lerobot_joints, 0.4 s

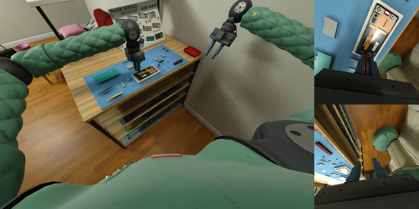R joints 62 78 -54 111 -63 95 -80, 614 -455 157, -20 46 -86, -91 -41 0, 34. L joints 82 27 -81 109 84 -97 28, 690 -32 83, 0 1 -100, -80 -60 -1, 12. Torso joints 580. Base. Camera 130 -21 506, 54 -13 -83, -24 -97 0
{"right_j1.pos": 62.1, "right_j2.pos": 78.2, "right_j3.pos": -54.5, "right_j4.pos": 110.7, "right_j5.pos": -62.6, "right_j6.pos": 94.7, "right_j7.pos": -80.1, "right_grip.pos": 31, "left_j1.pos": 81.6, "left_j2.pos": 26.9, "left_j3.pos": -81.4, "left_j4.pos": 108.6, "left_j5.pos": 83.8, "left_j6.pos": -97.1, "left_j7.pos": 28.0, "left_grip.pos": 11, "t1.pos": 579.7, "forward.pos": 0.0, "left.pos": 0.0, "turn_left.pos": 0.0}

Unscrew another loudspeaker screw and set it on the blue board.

{"right_j1.pos": 62.2, "right_j2.pos": 78.2, "right_j3.pos": -54.4, "right_j4.pos": 110.6, "right_j5.pos": -62.5, "right_j6.pos": 94.8, "right_j7.pos": -80.0, "right_grip.pos": 31, "left_j1.pos": 80.1, "left_j2.pos": 26.6, "left_j3.pos": -79.7, "left_j4.pos": 108.4, "left_j5.pos": 83.3, "left_j6.pos": -98.2, "left_j7.pos": 79.1, "left_grip.pos": 0, "t1.pos": 578.5, "forward.pos": 0.1, "left.pos": -0.1, "turn_left.pos": 0.0}
